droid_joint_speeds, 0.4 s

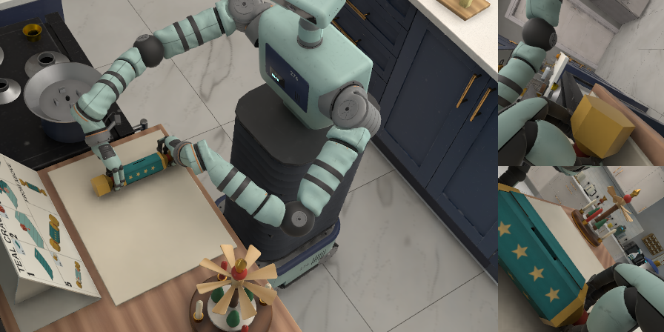R joints 74 33 -45 58 125 -76 -44, 632 -55 30, 13 22 -97, 3 97 22, 25, tips 12 19 104, 17 57 105, 4 57 104. L joints 62 33 -47 103 95 -67 -16, 471 -52 28, 20 -25 -95, 12 97 -23, 23, tips 14 -21 104, 18 -55 105, 4 -59 105. Torso joints 209. Base. Camera 1045 838 1433, -43 -42 -80, -79 60 11

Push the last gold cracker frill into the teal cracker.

[0.02, 0.00, 0.00, -0.01, 0.01, -0.02, 0.01, 0.20, 0.002, -0.051, 0.000, 0.003, 0.055, 0.000, 0.000, 0.054, 0.000, 0.02, 0.01, 0.00, 0.01, 0.01, -0.01, 0.02, 0.20, -0.004, 0.053, 0.001, 0.000, -0.057, 0.001, -0.001, -0.051, 0.000, 0.000, 0.000, 0.000, 0.000]
